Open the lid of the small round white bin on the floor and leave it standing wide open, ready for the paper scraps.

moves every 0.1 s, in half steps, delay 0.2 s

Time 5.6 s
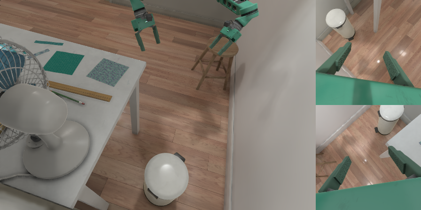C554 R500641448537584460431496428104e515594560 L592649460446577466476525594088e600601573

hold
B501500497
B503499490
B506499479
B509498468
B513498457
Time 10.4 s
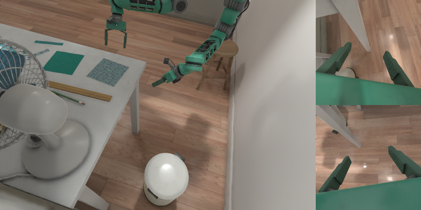C554 R444672482493584446400496507104e540624542 L512680419439577520558525578088e604630485

R500530500e500544500 L500530500e500542500
R500518500 L500518500e500528500
hold
R500500500
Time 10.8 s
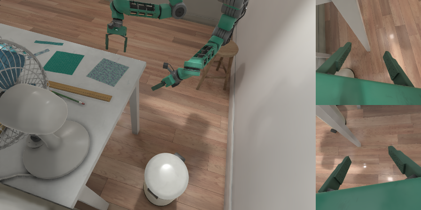C554 R444678482493584446400496507104e540632542 L512686419439577520558525578088e604638485

hold
L500502500
hold
L503502493500498500503
L515508476502492500500
L531516456502486500500
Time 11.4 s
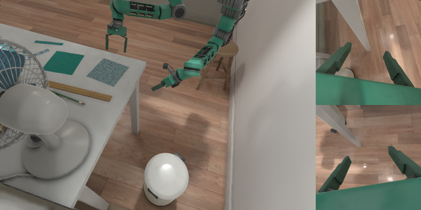C554 R444678482493584446400496507104e540632542 L512687419439577520558525578088e604638485

L545526432504476499500
L554532417506470499500
L562538405506466499500
L563540401506464499500
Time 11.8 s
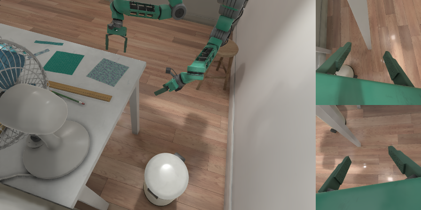C554 R444678482493584446400496507104e540632542 L518690410438577515548523584091e599639485

L563544401506462499500
L561544403506460499500
L560546406506460499500
L556548408506460499500
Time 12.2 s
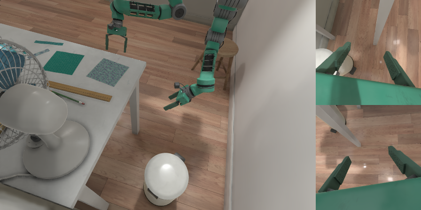C554 R444678482493584446400496507104e540632542 L530698391436576503527518595091e592642480

L555550411508458498500
L550548416508458498500
L545548421506458499500
L542550426505458497500
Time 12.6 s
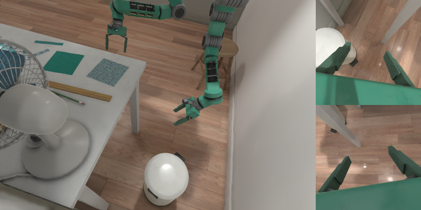C554 R444678482493584446400496507104e540632542 L541707374437577490501513599091e589644472

L537550432505460497500
L534552436508460498500
L529552442508458498500
L526552446506458499500
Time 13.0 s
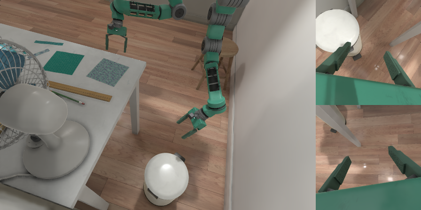C554 R444678482493584446400496507104e540632542 L549716360442578478475509596091e588646465

L521552452506458499500
L516552457506458499500
L511552460506460499500
L509552467506460499500
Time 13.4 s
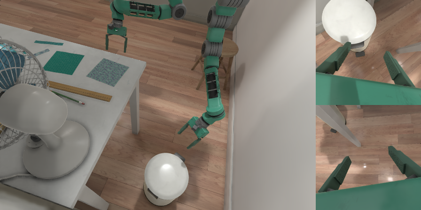C554 R444678482493584446400496507104e540632542 L554727350450580467449504586091e588647460

L506550474508462498500
L504542481506468499500
L501534487504476499500
L500522492502482500500
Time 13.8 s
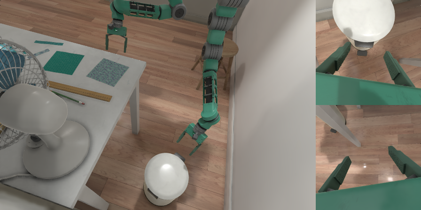C554 R444678482493584446400496507104e540632542 L556736343460582459429501570091e588648456

L499510496
hold
hold
L496516493
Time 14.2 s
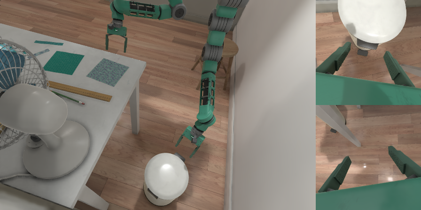C554 R444678482493584446400496507104e540632542 L556740342465583456422500563091e587648455

L492532485
L487546479
L484546475500498498500
L487540480
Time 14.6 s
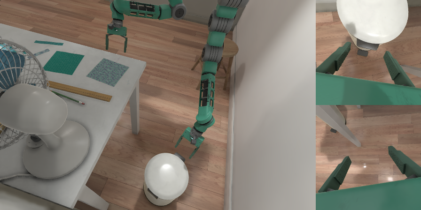C554 R444678482493584446400496507104e540632542 L555744340465583456422500563091e587648450

L490528486
L495514495
L498506499
hold
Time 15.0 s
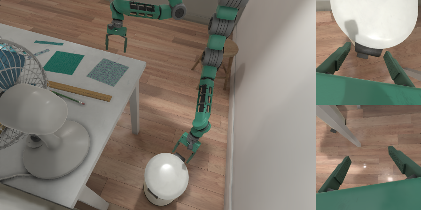C554 R444678482493584446400496507104e540632542 L552751337466583456422501562091e585648443

L500500500500500500478
hold
hold
hold
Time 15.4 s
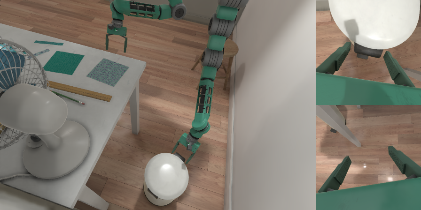C554 R444678482493584446400496507104e540632542 L552752337466583456422501562091e585648443

hold
hold
hold
hold
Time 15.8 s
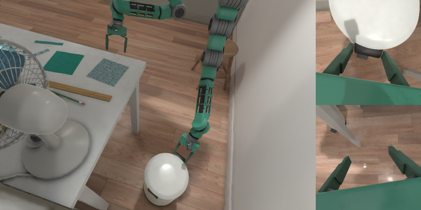C554 R444678482493584446400496507104e540632542 L552752337466583456422501562075e585648443

L502498500500500500494
L500484500
L500466498
L497444497
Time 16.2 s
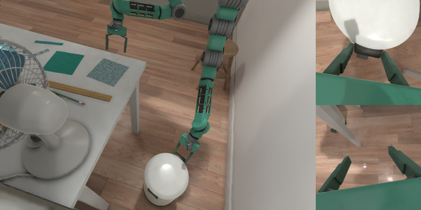C554 R444678482493584446400496507104e540632542 L552751337466583456422501562074e585648444

L494428491499500502500
L488406484
L482392476497500505500
L473384465495500505500
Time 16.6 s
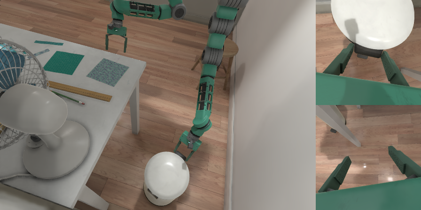C554 R444678482493584446400496507104e540632542 L551740336466583456422501562074e586647448

L467386456495500505500
L458390446493500506500e492490477
L453396439e489490463
L446404431493500506500e484486450
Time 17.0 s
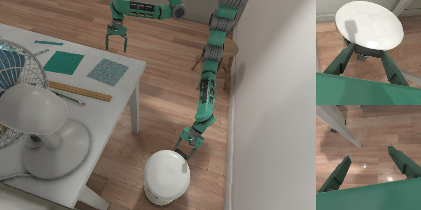C554 R444678482493584446400496507104e540632542 L546719329464582455421500562074e585644448

L441410426493502506500e479480439
L438422420e475474430
L434430415495502503500
L429440410495500505500
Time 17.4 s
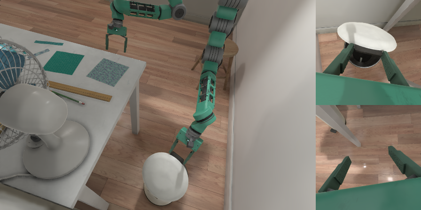C554 R444678483493584446400496507104e540633542 L536701316462579452421500562074e582641436

L427452408493500506500
L430460412
L435472417
L444482427
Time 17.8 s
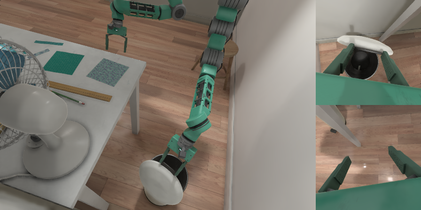C554 R444678482493584446400496507104e540633542 L522691299461577450422500562074e574632418

L452488437495500503500
L465492455
L477494471
L488494484
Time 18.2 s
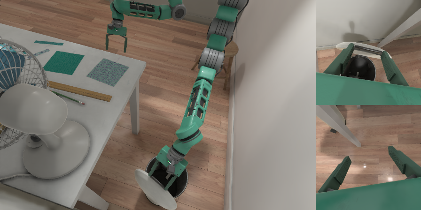C554 R444678482493583445400496507104e540633542 L512689286460577450422500562073e568622405

L494494491
hold
hold
hold
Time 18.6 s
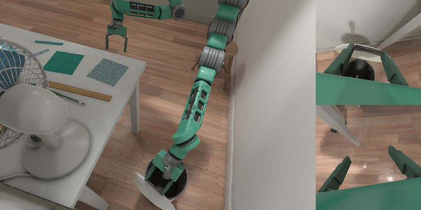C554 R444678483493584446400496507104e540633542 L510689284460576449421500562073e567619402

L497498497498500500511
hold
hold
hold
hold
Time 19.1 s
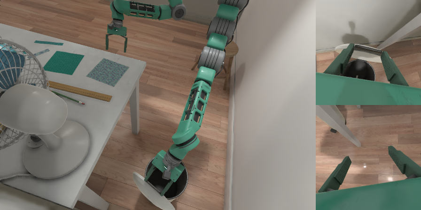C554 R444678482493584446400496507104e540633542 L509689283460576449422500562073e566619402

hold
hold
hold
L508494508500500500520
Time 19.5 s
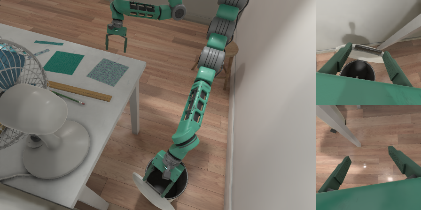C554 R444678482493584446400496507104e540633542 L509688283460575448422500562084e567620403

L520480522
L532470540502500500500
L539468552504500499500
Re502500500 L542468554503500497500e528514555
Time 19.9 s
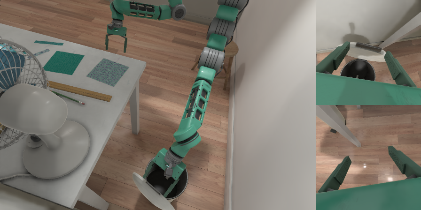C554 R444678482493584446400496507104e540633542 L512685287460576448421500562104e569624408

Re500502500 L546468557503502497500e528488557
Re500504500 L552466564505500497500e529470561
Re500506500 L558470572507500496500e530466567
L564470579507500494500
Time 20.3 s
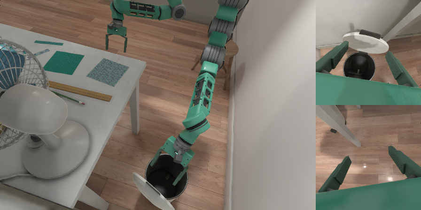C554 R444678482493584446400496507104e540633542 L521678298461577450422500562104e575624420

L567472583507500494500
L556476573507502494500
Re500502500 L544482555e520478549
L525492529
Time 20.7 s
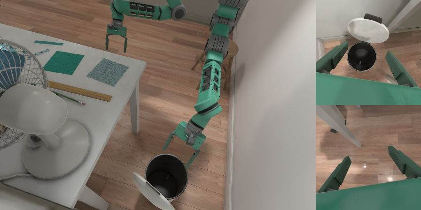C554 R444678483493584446400496507104e540634542 L533673313463581453422500562104e581621434

L509496510502502500500
hold
hold
hold
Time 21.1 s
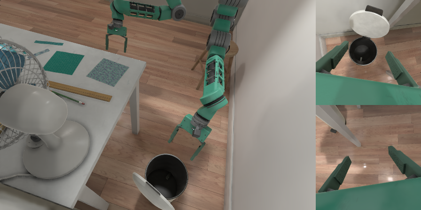C554 R444678482493584446400496507104e540634542 L536671317463581455423500563104e582619437

hold
hold
L502502500
hold
hold
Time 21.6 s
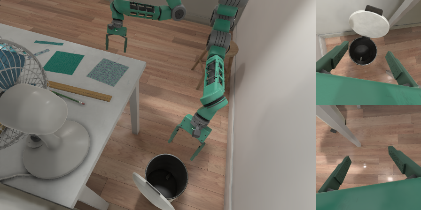C554 R444678482493584446400496507104e540634542 L536672317463582455423500563104e582619437

hold
hold
hold
hold
